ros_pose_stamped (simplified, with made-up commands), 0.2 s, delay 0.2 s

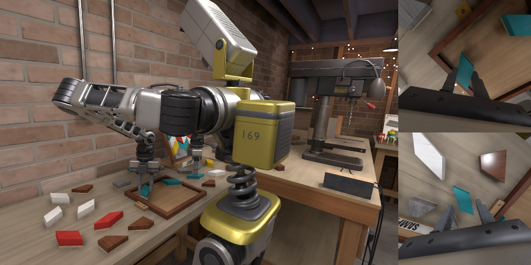R 334 -212 47, 0 0 -100, -65 76 0, 51. L 359 75 47, 0 0 -100, -78 -63 0, 33. Base. Camera -266 553 439, 60 -78 -20, -79 -62 4
right_pose: {position: {x: 0.3339, y: -0.2123, z: 0.0470}, orientation: {x: -0.347, y: 0.938, z: -0.002, w: 0.001}}
right_gripper: {position: 0.0510}
left_pose: {position: {x: 0.3595, y: 0.0755, z: 0.0468}, orientation: {x: -0.902, y: 0.431, z: 0.000, w: 0.000}}
left_gripper: {position: 0.0330}
base: {forward: 0.0000, left: 0.0000, turn_left: 0.000}

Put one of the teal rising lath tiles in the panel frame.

right_pose: {position: {x: 0.3338, y: -0.2126, z: 0.0281}, orientation: {x: -0.346, y: 0.938, z: 0.002, w: 0.000}}
left_pose: {position: {x: 0.3614, y: 0.0771, z: 0.0348}, orientation: {x: -0.902, y: 0.431, z: -0.001, w: 0.000}}
left_gripper: {position: 0.0281}
